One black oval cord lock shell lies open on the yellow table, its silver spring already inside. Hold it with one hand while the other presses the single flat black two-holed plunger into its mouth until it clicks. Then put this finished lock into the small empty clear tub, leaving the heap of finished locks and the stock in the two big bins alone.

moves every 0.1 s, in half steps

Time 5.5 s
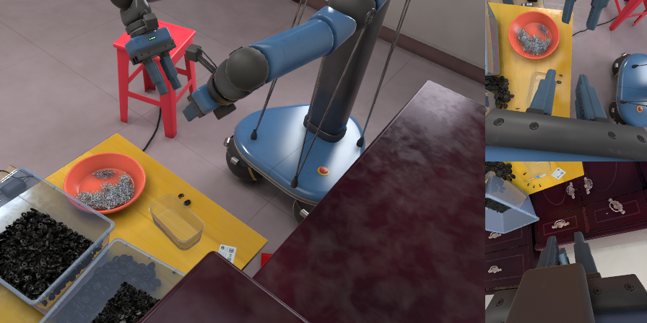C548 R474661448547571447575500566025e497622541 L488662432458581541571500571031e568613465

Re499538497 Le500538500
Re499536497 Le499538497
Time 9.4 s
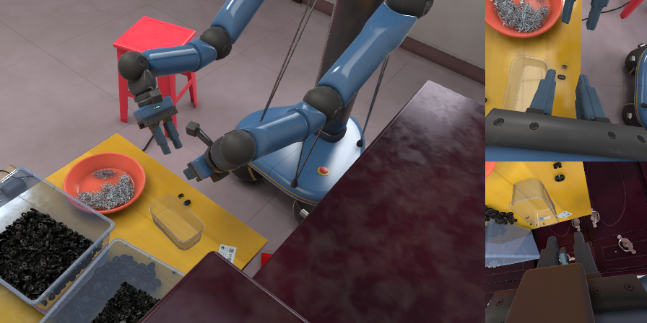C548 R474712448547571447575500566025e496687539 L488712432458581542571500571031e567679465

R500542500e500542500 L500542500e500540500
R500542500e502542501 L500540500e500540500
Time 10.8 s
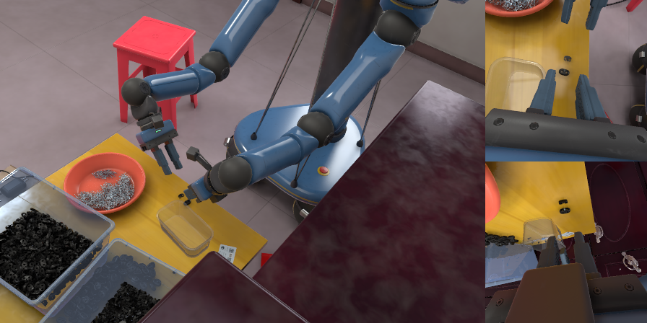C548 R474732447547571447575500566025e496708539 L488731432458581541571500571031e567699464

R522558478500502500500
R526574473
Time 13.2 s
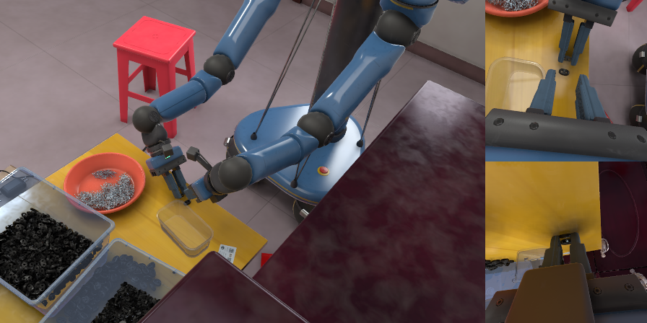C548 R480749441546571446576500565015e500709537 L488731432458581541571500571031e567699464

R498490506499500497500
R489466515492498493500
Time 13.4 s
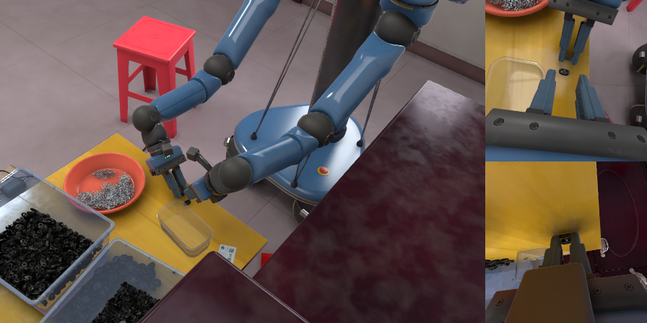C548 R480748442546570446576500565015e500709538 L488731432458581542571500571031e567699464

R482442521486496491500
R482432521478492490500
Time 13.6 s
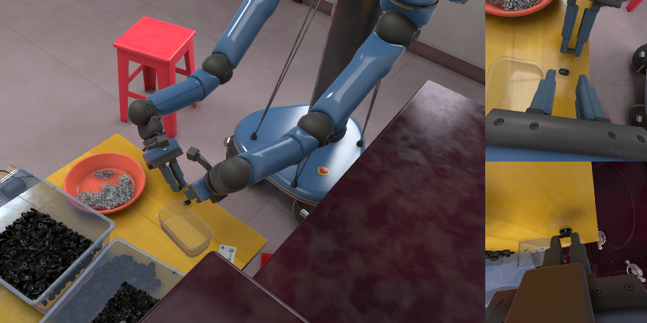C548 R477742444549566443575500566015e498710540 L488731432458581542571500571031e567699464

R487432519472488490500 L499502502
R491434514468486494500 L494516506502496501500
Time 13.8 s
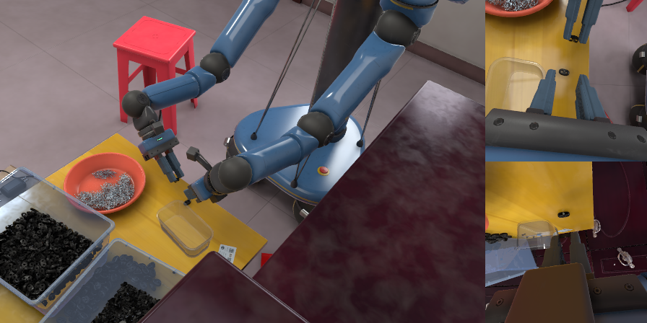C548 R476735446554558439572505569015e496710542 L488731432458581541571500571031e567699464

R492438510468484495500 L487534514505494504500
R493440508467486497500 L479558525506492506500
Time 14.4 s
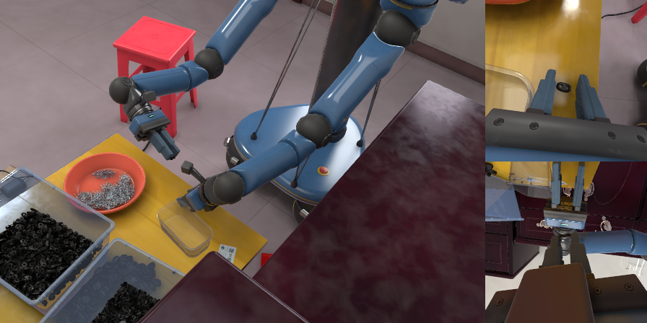C548 R473715449566531431562529573015e491709545 L482748438452577543566499575031e567705469

R499482502487496500500 L499512502
R500492500
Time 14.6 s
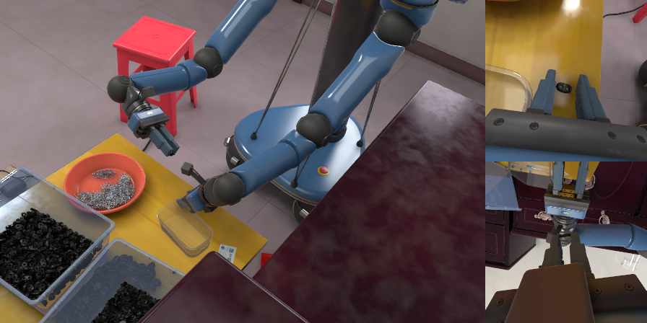C548 R473713449567527431561533572015e491709545 L482749438452577542566500575031e567705469

hold
hold
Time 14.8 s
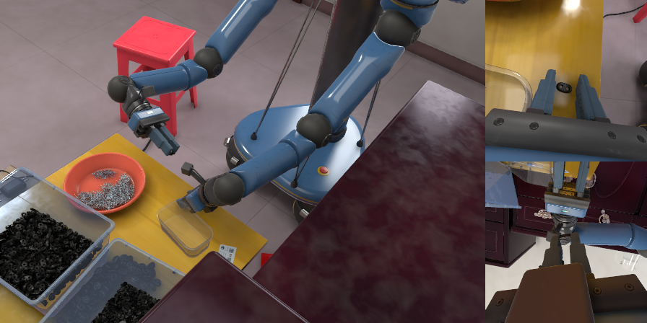C548 R473713449567527431561533572015e491709545 L482749438452577542566500575031e567705469

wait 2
L499504502
L497502501500498500484
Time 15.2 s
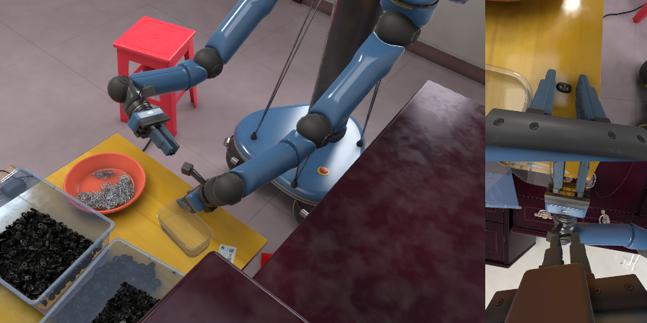C548 R473713449567527431561533572015e491709545 L482749438452577542566500575031e567705469

hold
hold
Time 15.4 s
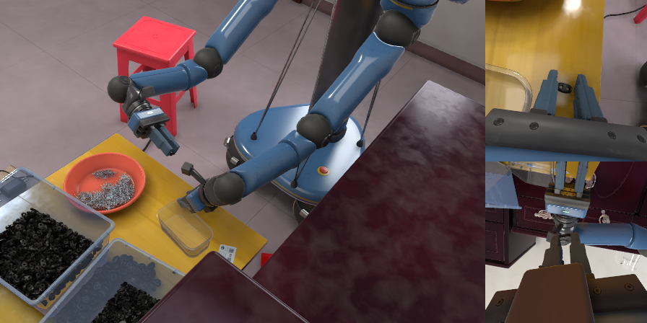C548 R473713449567527431561533572015e491709545 L481749438451577542565500576023e568705469

hold
hold
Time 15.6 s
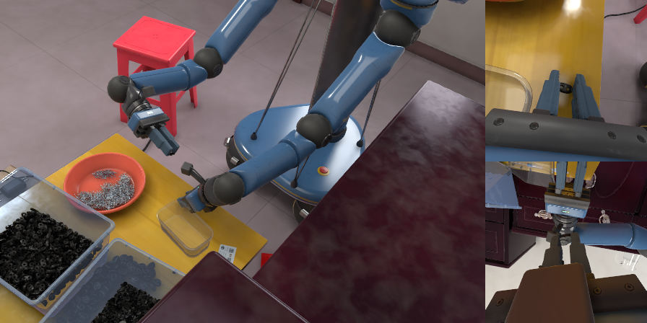C548 R473713449567527431561533572015e491709545 L481749438451577542565500576022e567705469

hold
R500500500483492520500 L500496500
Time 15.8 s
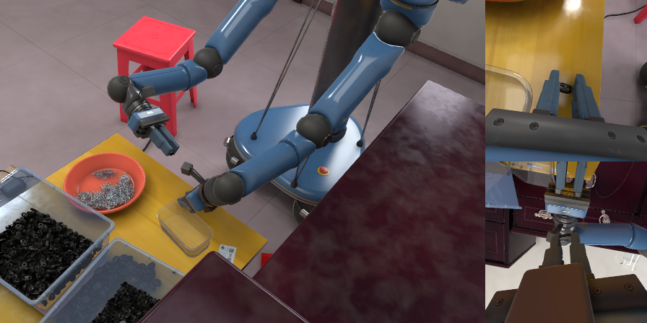C548 R473713449567527431560536572015e491709545 L481749438451577542565500576022e567705469

R500500500461484542500 L499486502502500501504
R500500500447478558500 L499466502506500502500
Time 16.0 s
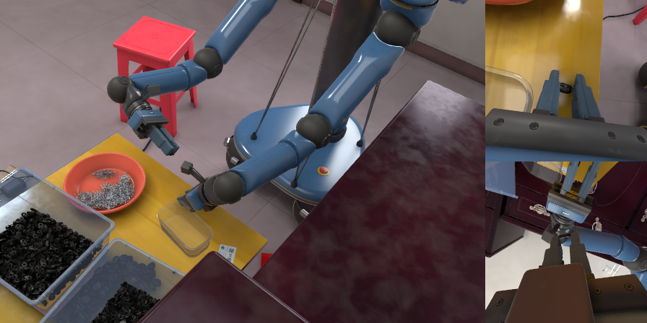C548 R473713449567527431546559567015e491709545 L481747439451576543565499576022e567705469

R500498500439474568500 L499448502509500505500
R500498500433472572500 L499446502518498510500
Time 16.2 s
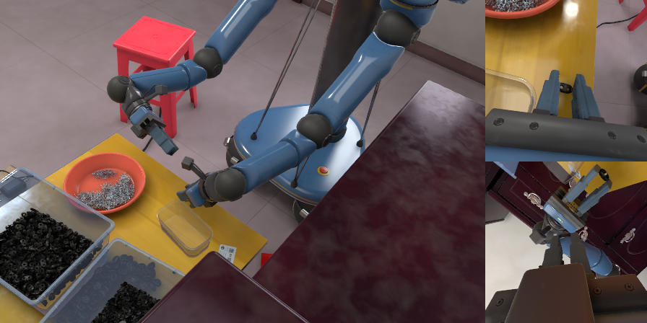C548 R473713449567527431521583552015e491709545 L481741439449573546565498576022e568705469

R502500501433472572500 L501452504528498516500
R500500500433472572500 L499458504532498519500
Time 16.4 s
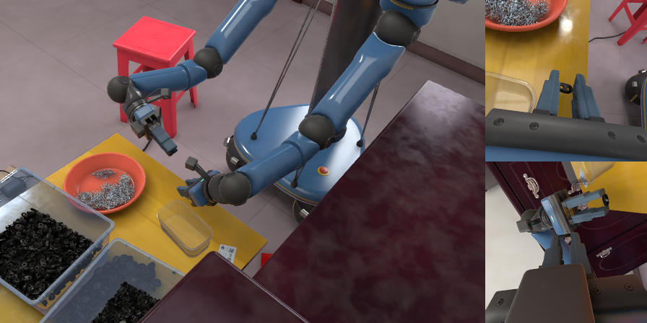C548 R473713449567527431492595529015e491709545 L481736439444563553565494576022e569704467

R500500500433472574500 L499460504532496519500
R499500502433472574500 L499458504533496520500
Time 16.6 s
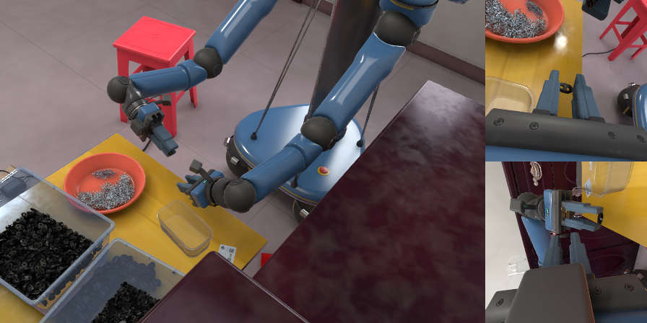C548 R473713449567527431471595508015e491708545 L481733440440555557564491576022e570703465

R500498500433472572500 L501458504533496520500
R500498500433472572500 L501458503533496520500
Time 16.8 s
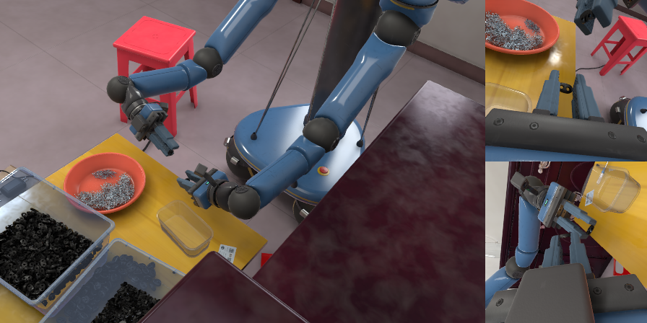C548 R473713449567527431447582480015e491708545 L481728440435543563564486576022e571703464

R502500501434474570500 L499460502533496520500
R502500501443476563500 L499458502532496519500
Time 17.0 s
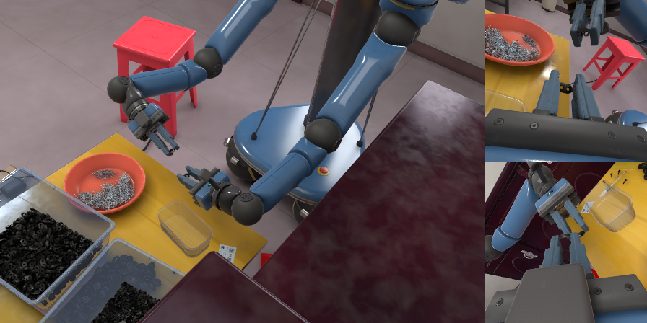C548 R473713449567527431429551451015e491709545 L481723440430526567564481574022e572703463

R500500500454480550500 L501458503532496519500
R503500497471488530500 L502460501530496518500
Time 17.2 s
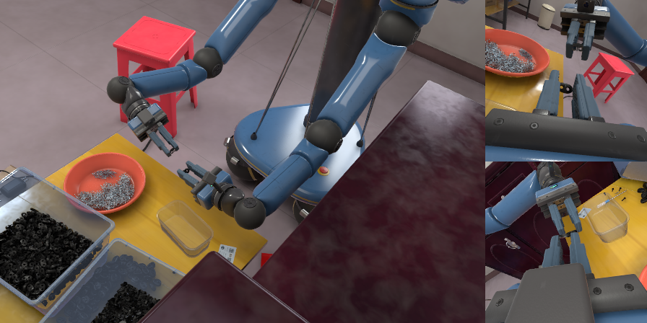C548 R473713449568527431426530439015e491708545 L481718440428513568564477573022e573704462

R507502492484494516500 L502466501528498518500
R517506482489496513500 L502476501520498511500
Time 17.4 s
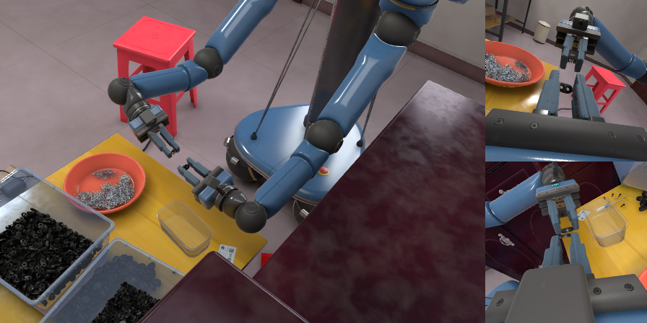C548 R474713449568526431426525437015e491708545 L481715440427503568565475571022e574704462

R523510476487496514500 L500486500511498506500
R525510477490496509500
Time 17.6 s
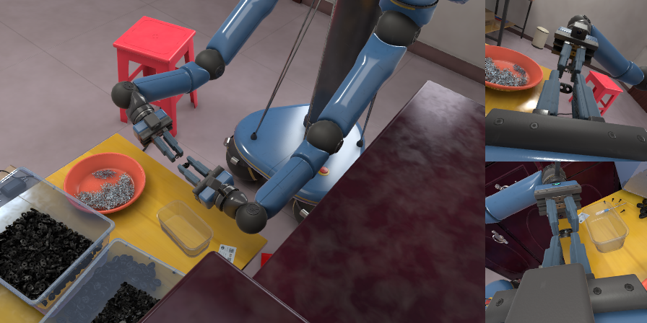C548 R477715445567526431426517434015e492709543 L481713440426498568565473571022e574704463

R520508479
R513506487499500502500
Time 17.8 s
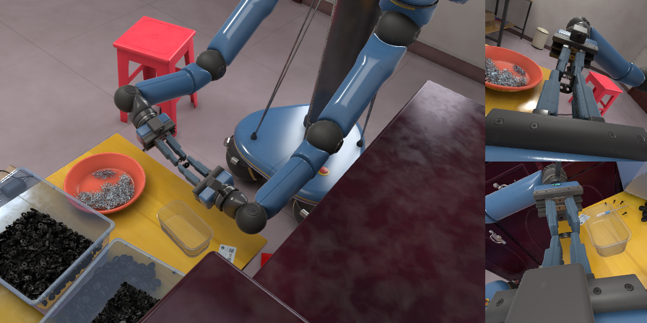C548 R479715443568526431427516434015e493709542 L481713440426498568565473571022e574704463

R506502494
hold
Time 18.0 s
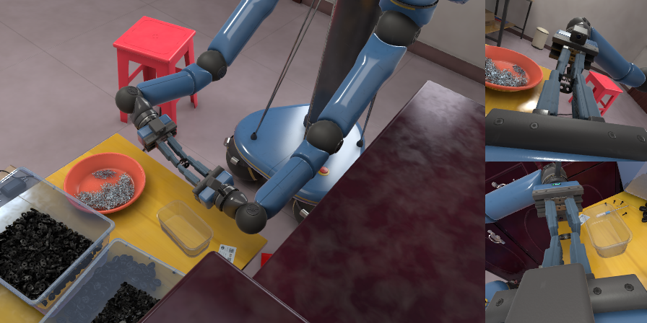C548 R480716443567527431426515434015e494709542 L481713440426498568565473571022e574704463

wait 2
R503500499
R503502499
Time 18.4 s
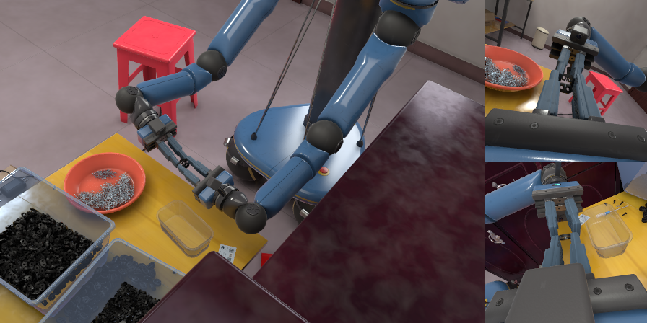C548 R480716443567527431426515434015e494709542 L481713440426498568565473571022e574704463

R503504499
R503506499
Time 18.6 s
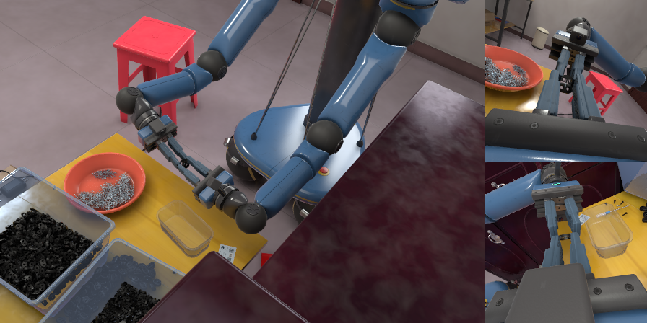C548 R480716442567527431426515434015e494709542 L481713440426498568565473571022e574704463

R503504497
R503504497
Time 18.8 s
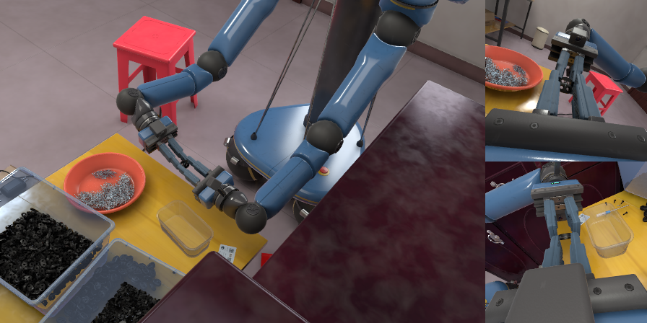C548 R480717442567527431426515434015e494709542 L481713440426498568565473571022e574704463

hold
R502500501
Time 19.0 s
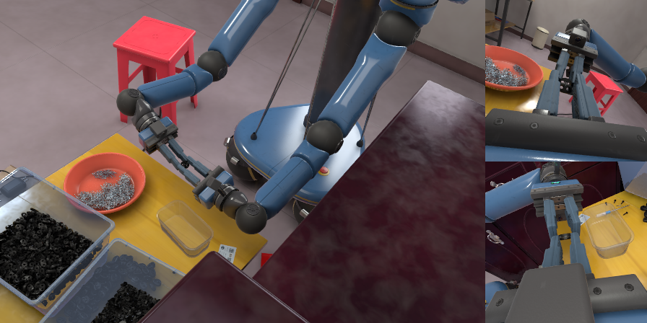C548 R481717442567527431426515434015e494709542 L481714440426499567565473571022e574704463

hold
hold
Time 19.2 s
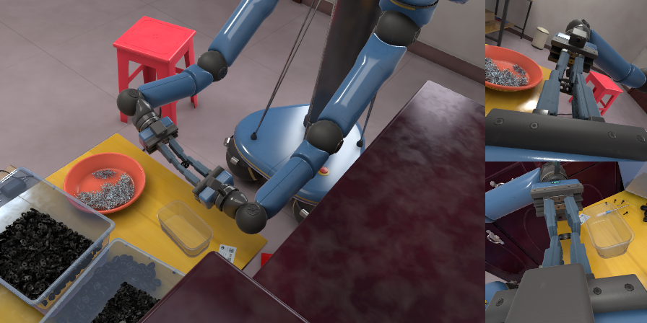C548 R481717442567527431426515434015e495709542 L481713440426498568565473571022e574704463

R500500500500500500510
R500500500500500500505
hold
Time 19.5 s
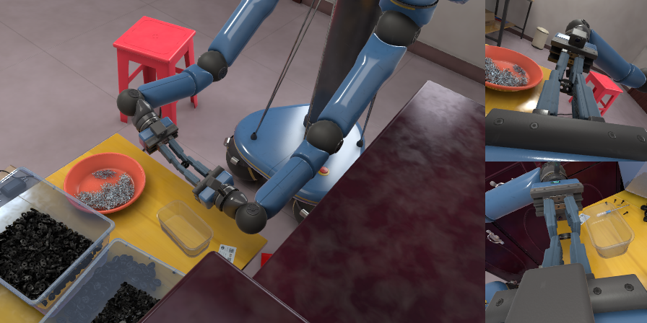C548 R481717442567527431426515434015e495709542 L481713440426498568565473571022e574704463

hold
hold
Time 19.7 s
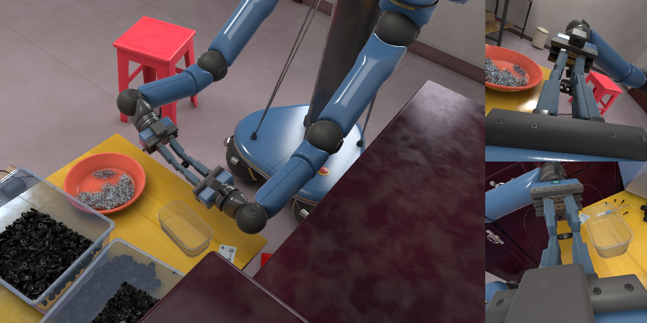C548 R481717442567527431426515434020e495709542 L481713440426498568565473571022e574704463

hold
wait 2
R497496503511498510500
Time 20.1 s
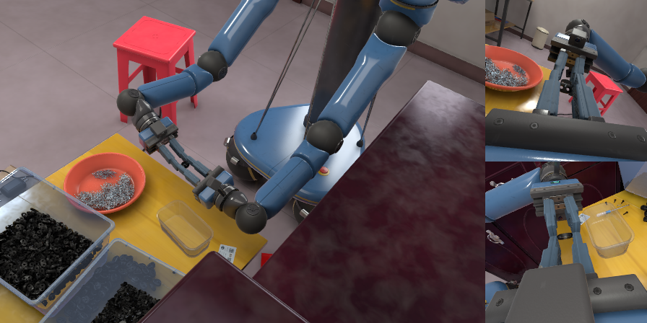C548 R481717442567527431426515434020e494709542 L481713440426498568565473571022e574704463

R493494508523496520500
R493492508528494524500
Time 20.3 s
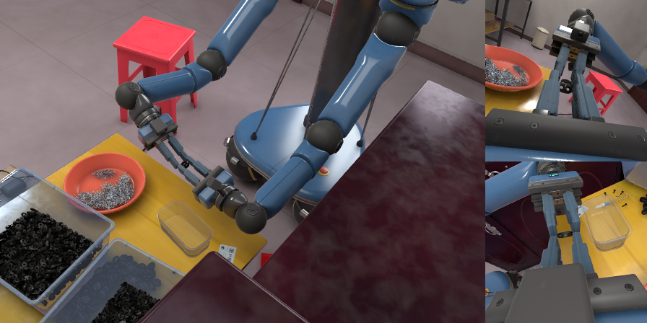C548 R480717443566537435426515434020e494707540 L481713440426498568565473571022e574704463

R496494507530494523480
R497496503528494522500
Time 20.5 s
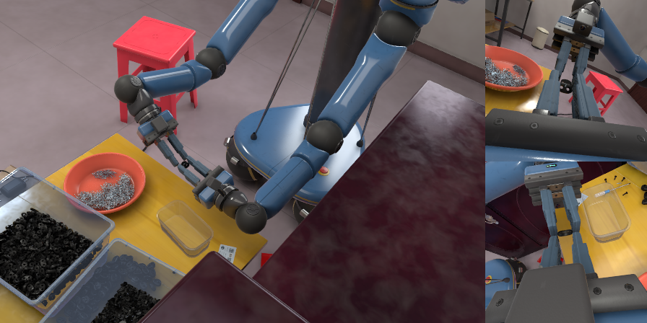C548 R479716444562553443426516434020e493704538 L481713440426498568565473571022e574704463

R497496503526494522500
R499496502516496514500
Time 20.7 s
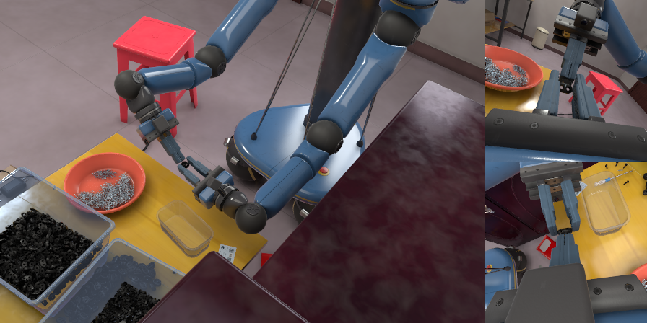C548 R479715444559562449426516434000e493700534 L481713440426498568565473571022e574704463

hold
hold
hold
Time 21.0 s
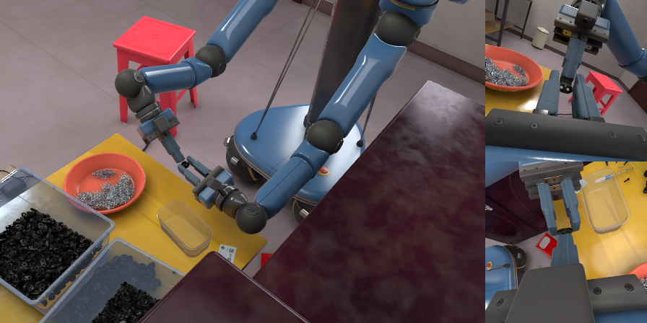C548 R479716444559563450426516434000e493699534 L481713440426498568565473571022e574704463

R500500500
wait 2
R503502499
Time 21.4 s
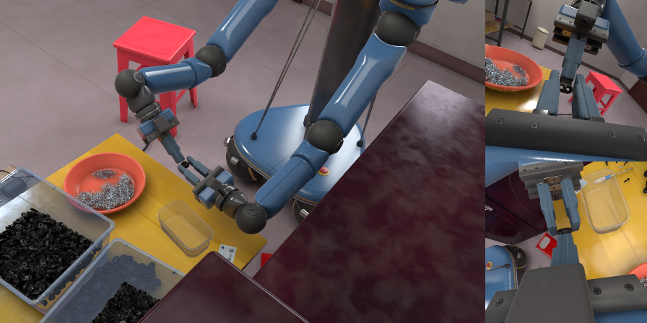C548 R479716444559563450426516434000e493699534 L481713440426498568565473571022e574704463

R505504497
R505506497
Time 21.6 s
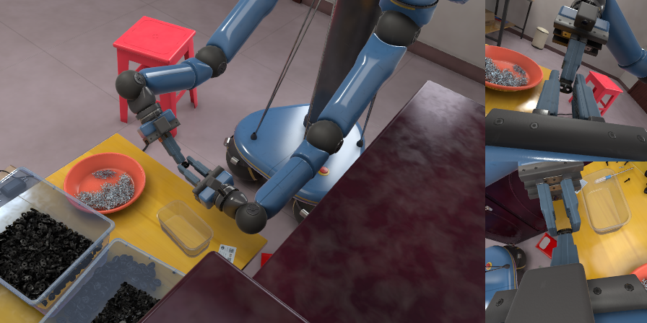C548 R479716443559563450426516434000e493699534 L481713440426498568565473571022e574704463

R503506497
R506506496
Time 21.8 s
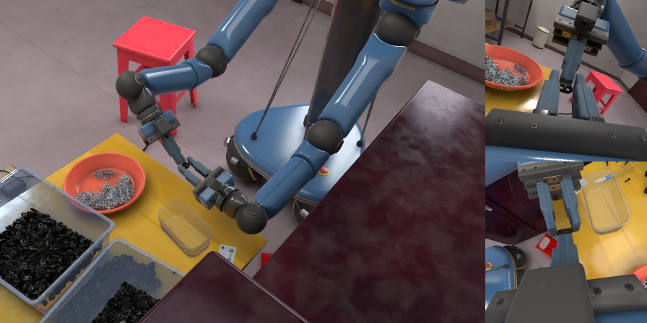C548 R479717443559563450426516434000e493699534 L481714440426499567565473571022e574704462

R506508496
R508510496
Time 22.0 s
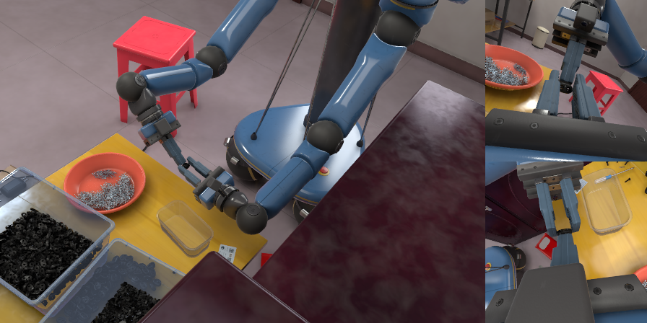C548 R480717443559563449426516434000e494699534 L481714440426499568565473571022e574704462

R508510496
R508510496
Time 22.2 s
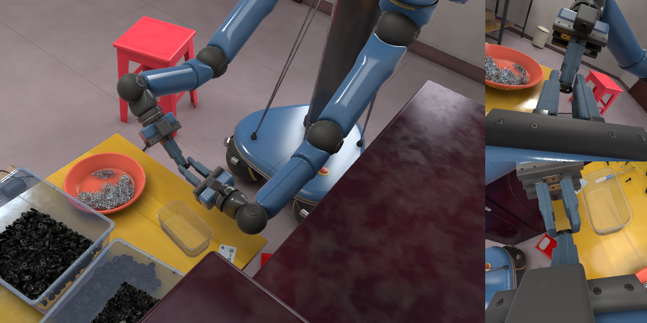C548 R480718443559563449426516434000e494700534 L481714440426499568565473571022e574704462

R508510494
R508510494
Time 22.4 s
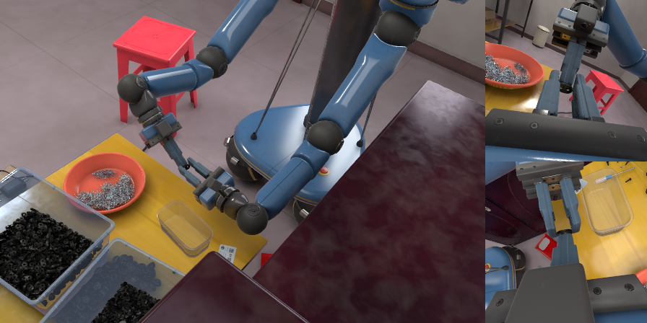C548 R480718442559563449426516434000e494700534 L481714440426500567565473571022e574704462

R510512495
hold
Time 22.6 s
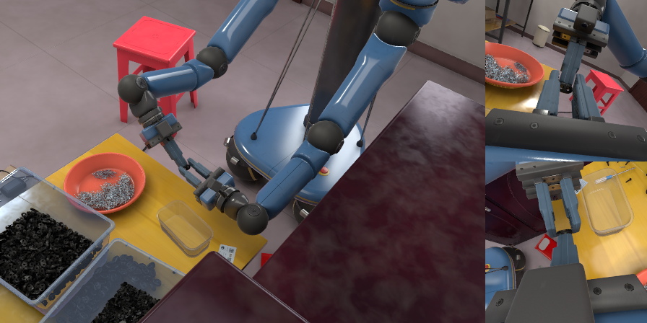C548 R481719442559563449426515434000e494700534 L482715440426500567565473571022e574704462

hold
hold
R505506497
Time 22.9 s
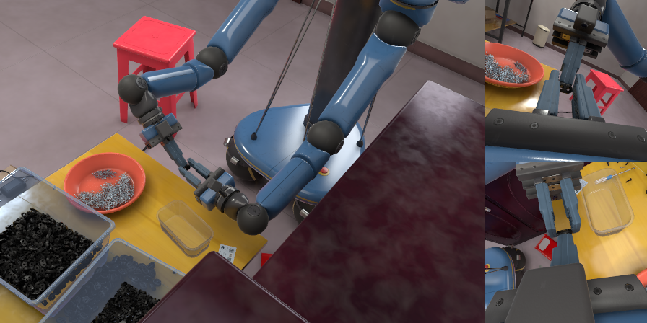C548 R481719442559563449426515434000e494700534 L482715440426500567565473571022e574704462

R499502502
R484496516 L494490504501500503500
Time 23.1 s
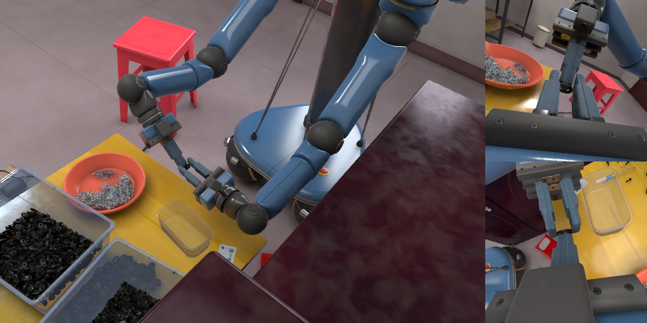C548 R480718443559563449427516434000e494700534 L481714440426499567565473571022e574704462

R466492531502500501540 L496494501501498498500
R449498546501500503540 L498504493498492489500
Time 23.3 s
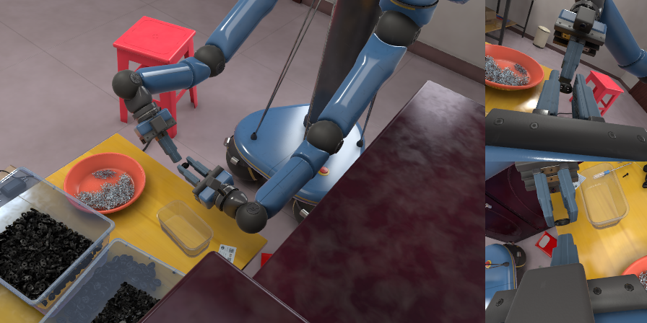C548 R477718446559563450427516434000e492700535 L481714440426500567565472571022e574704463

R440506553499500502540 L499510485494488481500
R454508543500500500540 L498512480492484474500
